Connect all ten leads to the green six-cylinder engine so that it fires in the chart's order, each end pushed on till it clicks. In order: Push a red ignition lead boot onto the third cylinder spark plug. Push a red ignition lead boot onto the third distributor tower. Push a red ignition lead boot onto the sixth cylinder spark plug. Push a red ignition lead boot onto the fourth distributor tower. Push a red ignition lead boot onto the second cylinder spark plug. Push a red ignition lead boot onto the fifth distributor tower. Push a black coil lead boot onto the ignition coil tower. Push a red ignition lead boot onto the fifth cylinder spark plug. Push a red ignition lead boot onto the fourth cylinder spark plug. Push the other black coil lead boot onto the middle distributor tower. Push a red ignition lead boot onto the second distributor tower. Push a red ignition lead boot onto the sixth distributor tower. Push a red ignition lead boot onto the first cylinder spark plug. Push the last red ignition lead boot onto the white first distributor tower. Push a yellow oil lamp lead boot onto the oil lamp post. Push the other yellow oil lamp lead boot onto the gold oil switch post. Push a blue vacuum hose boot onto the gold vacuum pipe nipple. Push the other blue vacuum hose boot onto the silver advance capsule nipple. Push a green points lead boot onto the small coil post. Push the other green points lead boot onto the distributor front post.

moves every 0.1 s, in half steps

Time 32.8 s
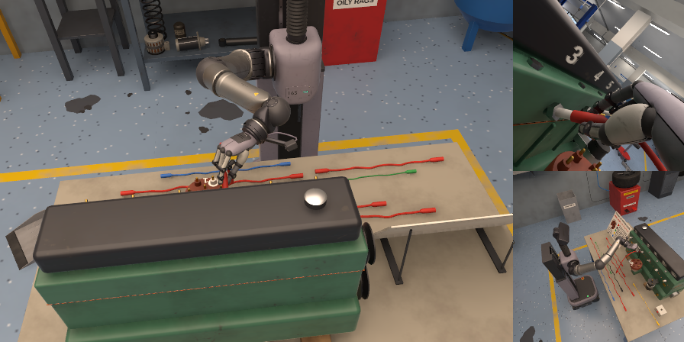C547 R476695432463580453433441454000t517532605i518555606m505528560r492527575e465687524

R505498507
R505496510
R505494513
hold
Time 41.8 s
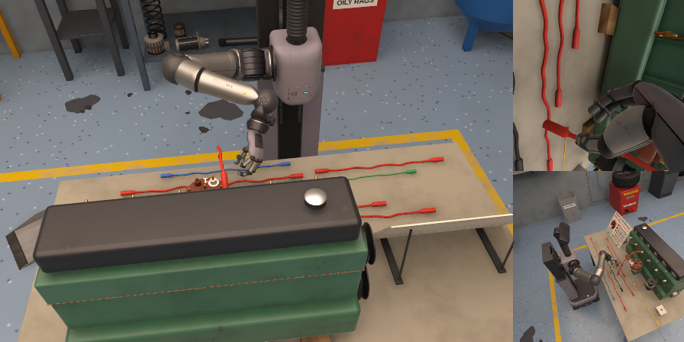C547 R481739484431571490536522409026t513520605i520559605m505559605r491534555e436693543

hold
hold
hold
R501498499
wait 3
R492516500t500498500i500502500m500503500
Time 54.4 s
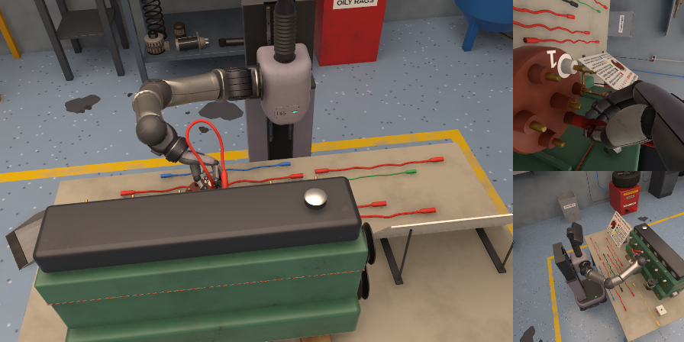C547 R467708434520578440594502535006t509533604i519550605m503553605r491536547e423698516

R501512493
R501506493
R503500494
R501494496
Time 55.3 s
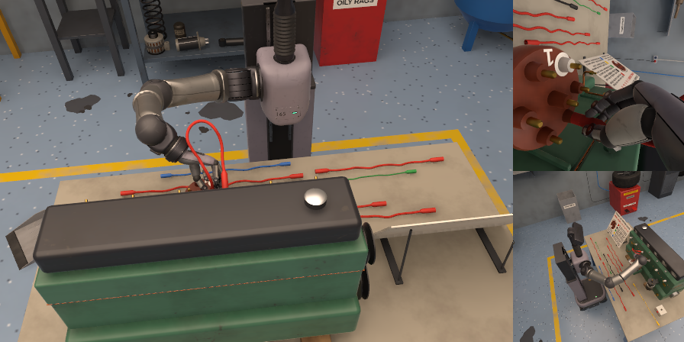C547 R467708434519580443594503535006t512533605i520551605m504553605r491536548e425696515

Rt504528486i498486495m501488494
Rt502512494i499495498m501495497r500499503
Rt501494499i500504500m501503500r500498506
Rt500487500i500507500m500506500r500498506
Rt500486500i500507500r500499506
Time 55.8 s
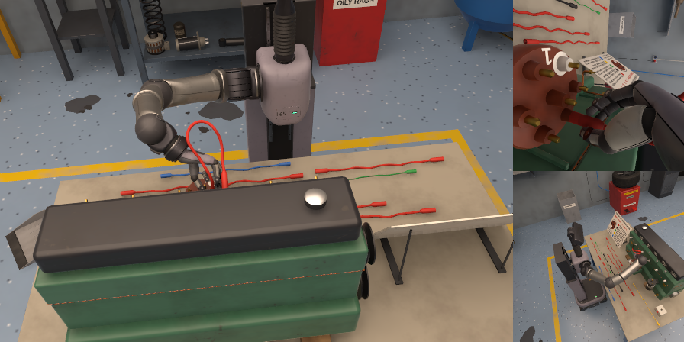C547 R466707434519579442594503535018t512526604i521556605m505557605r492533553e425696515

Ri499506500m500504500r500500505
R503498500t500496500i499502500m500501500r500501505
hold
Rt500501500
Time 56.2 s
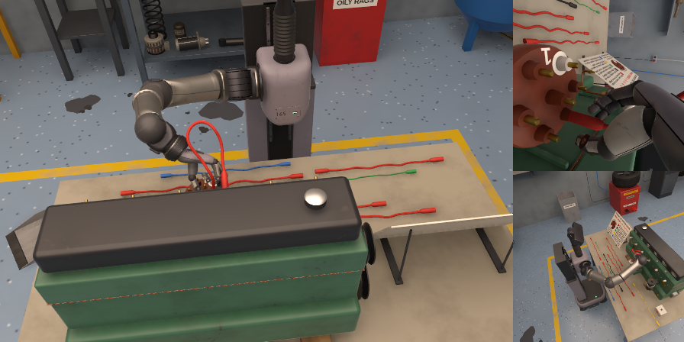C547 R466707434519579442594503535028t512519604i520559605m505559605r492534557e425696516

hold
Rr500501501
R503498503r500501500
R502496507
R498492514
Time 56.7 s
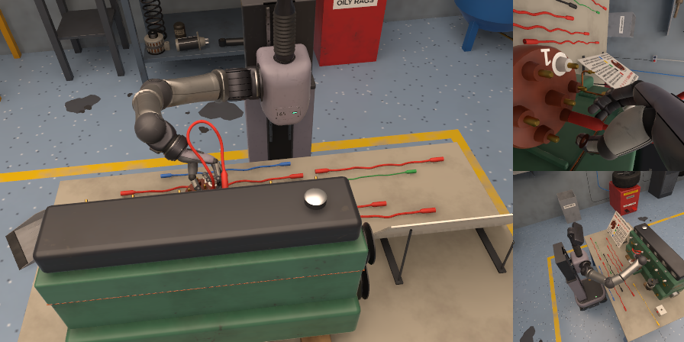C547 R466706434519579442594503535027t512520604i520559605m505559605r492534557e424696516

R494486524
R489480539r500500499
R485478552503504497500
R483478563508512494500
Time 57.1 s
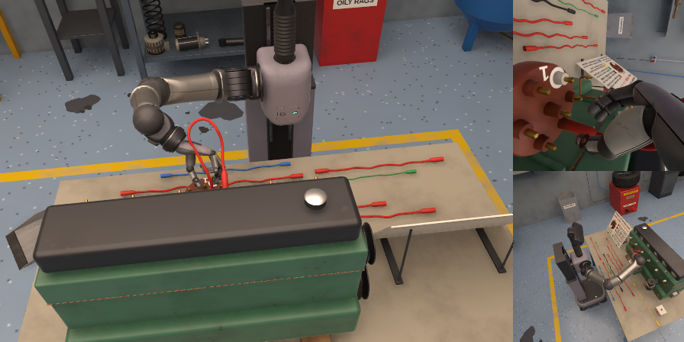C547 R465704440519579442594502534027t512520604i520559605m505559605r492534556e422696519

R485482570512520490500r500499499
R491488573519528485500
R493492573522532482500
R496496572525534479500
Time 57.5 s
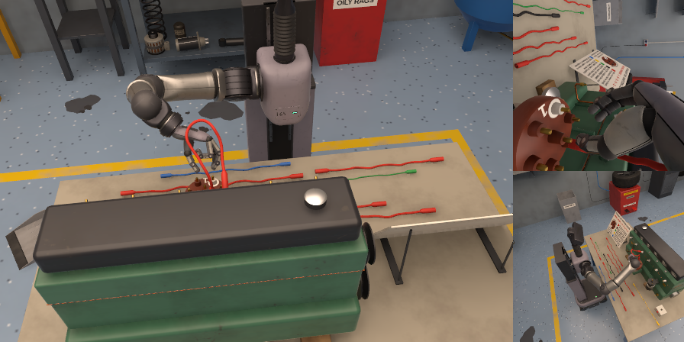C547 R463702451517583447598492520027t512520604i520559605m505559605r492534555e416700528

R496498561520530481500
R498498541514520488500
hold
hold
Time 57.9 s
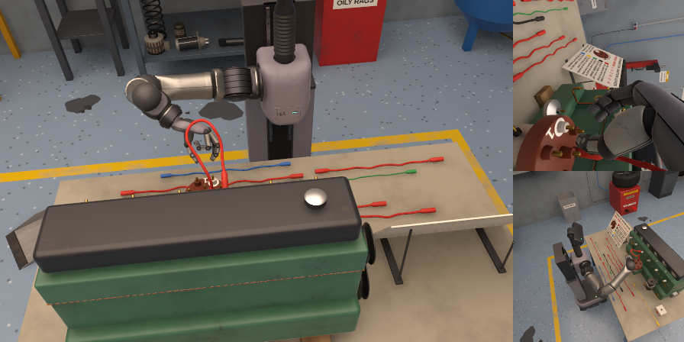C547 R462702457517585451598484508027t512520604i520559605m505559605r492534555e413704534

hold
hold
Rt505505501i498505500m498494500r500497502
Rt504511501m498489497r500501506
Rt504512500m499488495r499501507
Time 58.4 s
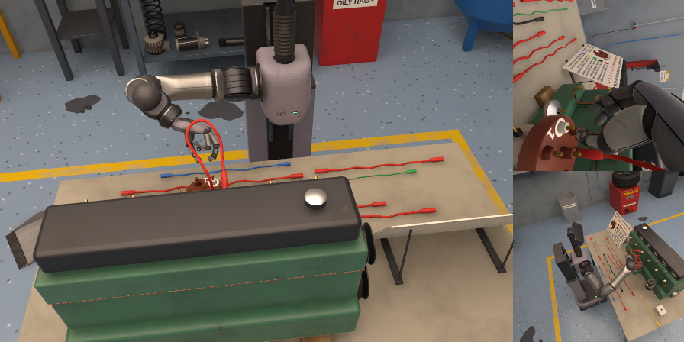C547 R462702457517586451598484508019t516526605i518563605m503552604r492533559e412704534

Rt501509500m501489495r499502507
Rm501489494r499502507
Rm501490493r499503507
Rm500490493r500503507
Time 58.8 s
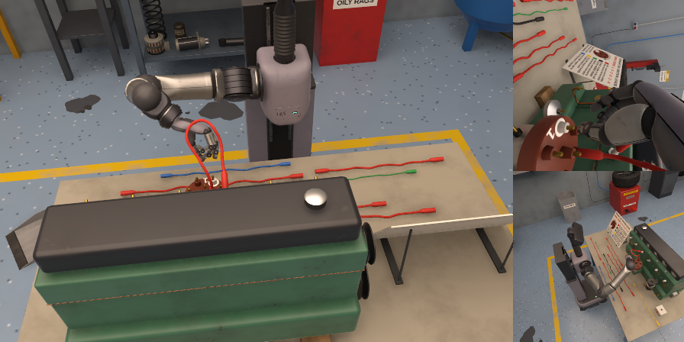C547 R462702457517586451598484508006t517532605i518564605m505538596r490536568e412704534

Rm500491492r500504507
Ri499500500m499492492r500505507
Rm501492491r500505507
Rm500493491r500506507
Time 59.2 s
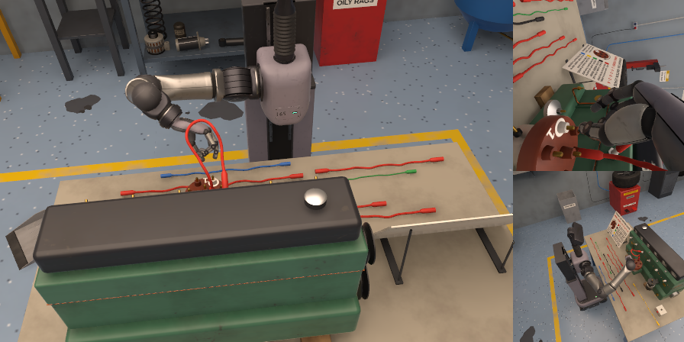C547 R462702457517586451598484508001t517532605i518564605m504528586r490541577e412704534

Rm501495493r500506506
Rm500498494r500506506
Rm500499495r499505505
Rm500500496r500503504
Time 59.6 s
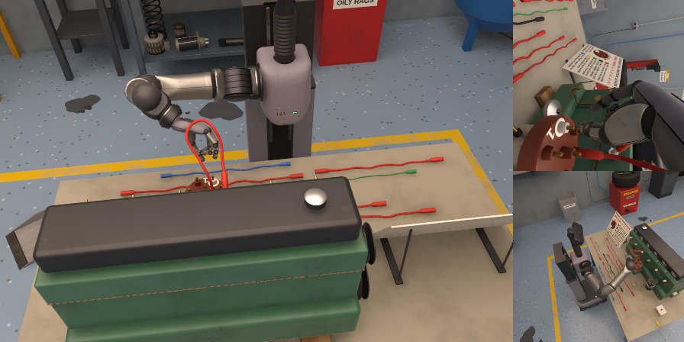C547 R462702457517586451598484508000t517532605i517564605m504525579r490548584e412704534

Rm500500496r500502504 B498505500
Rm500500496r500502504 B495515500
R506498503500500500500m500500496 B492527500
Rm500500496r500502503 B489537500
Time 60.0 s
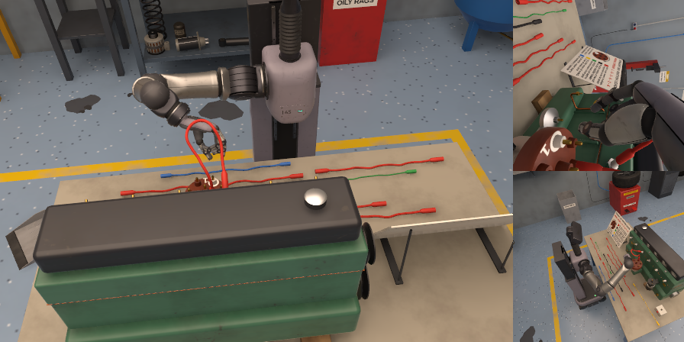C547 R469702460518586451598484508000t517532605i517564605m504526574r490550588e418704536

Rm500500496r500502503 B486546500
Rm500501496r500502503 B484554500
Rm500501496r500502503 B482560500
Rm500501496r500502503 B480565500
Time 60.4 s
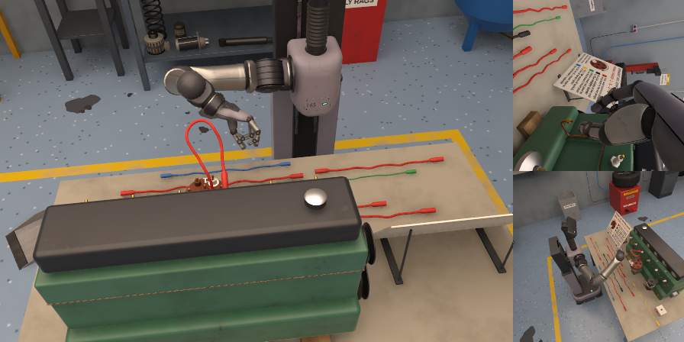C547 R491702469518586451598484508001t517532605i517564605m504527569r490553592e438704545

Rm500501496r500502503 B479567501
Rm500501497r500503503 B480568501
Rm500502497r500503503 B480567500
Rr500503503 B481564500
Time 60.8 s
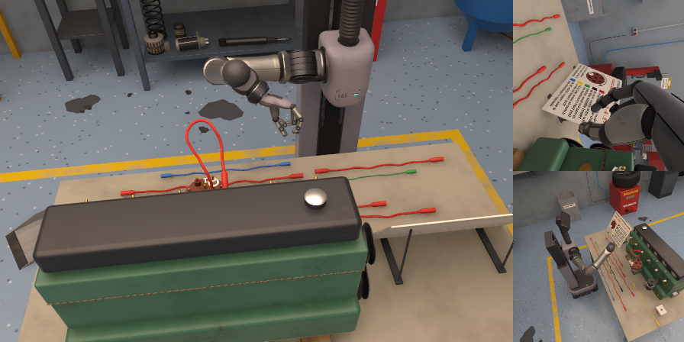C547 R518702480518586451598484508001t517532605i517564605m504528565r490556596e465705555

Rm500501498r500503503 B482558500
Rr500503503 B485551500
Rr500503502 B487542500
Rr500503502 B490533500
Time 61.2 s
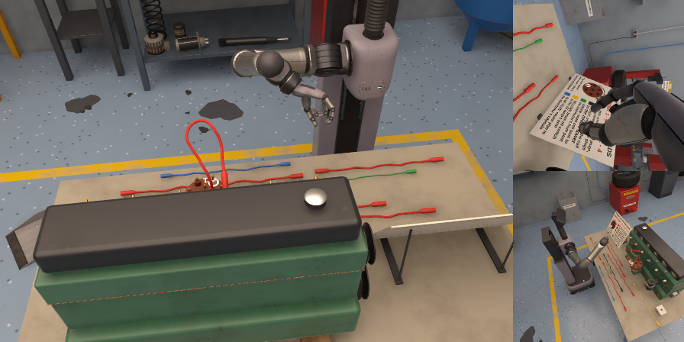C547 R538702488518586451598484508002t517532605i517564605m504529564r490560600e486705564

Rr499504502 B493522500
B497511500
Rr500502501
Rr500501501
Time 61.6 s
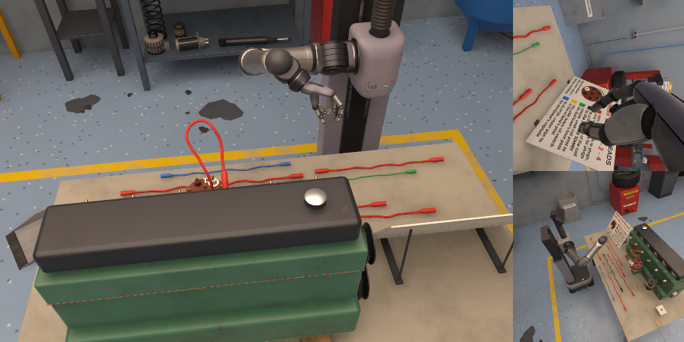C547 R541702489518586451598484508001t517532605i517564605m504529564r489563602e492705566

hold
hold
R497518506507512495500
R488538510514524491500
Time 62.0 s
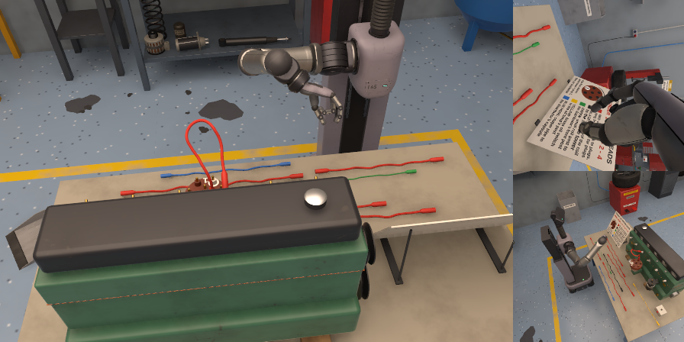C547 R541703490517586452598483505001t517532605i517564605m504529564r489564602e491705567

R478556515521534486500
R477560517523540483500
R477562517523542483500
R477564517523542483500
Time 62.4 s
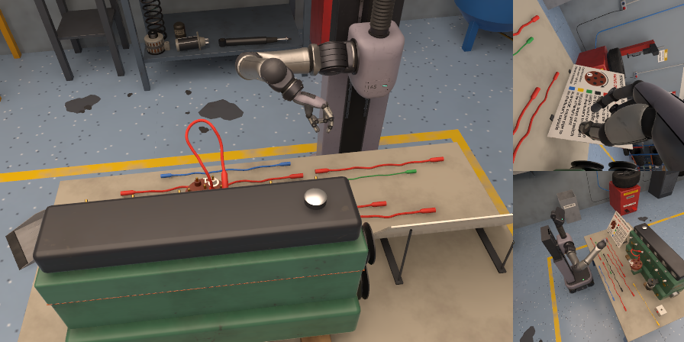C547 R537712492516590458596476486001t517532605i517564605m504529564r489564602e489712573

R477564517523542486500
R477566517523542486500
R477564517524542489500
R477564517524542489500
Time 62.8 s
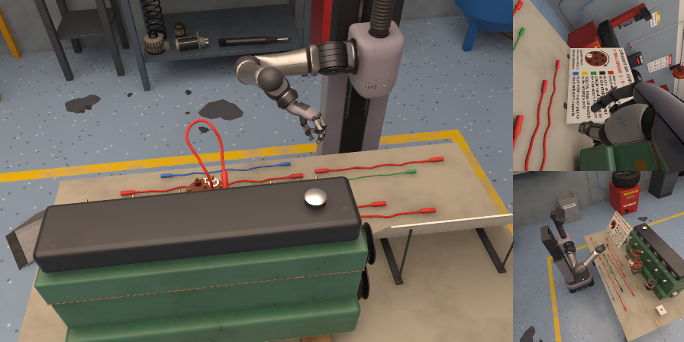C547 R533723495514593467587473458001t517532605i517564605m504529564r489564602e487720579

R477564517522544490500
R477564517522544490500
R477564517521544492500
R477564517521544492500
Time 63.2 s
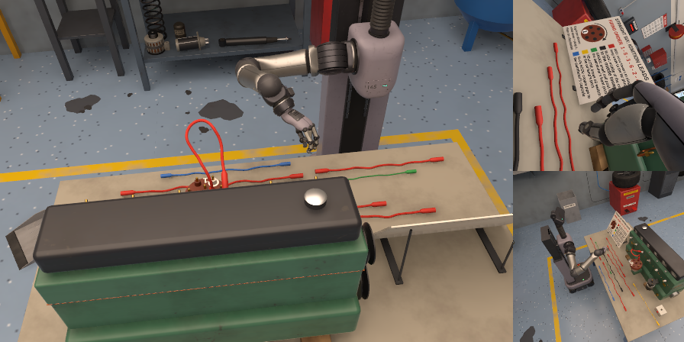C547 R529732498512596474575474439001t517532605i517564605m504529564r489564602e487726586

R475564515521544495500
R477564514521544495500
R475564515522546496500
R477564517522546496500
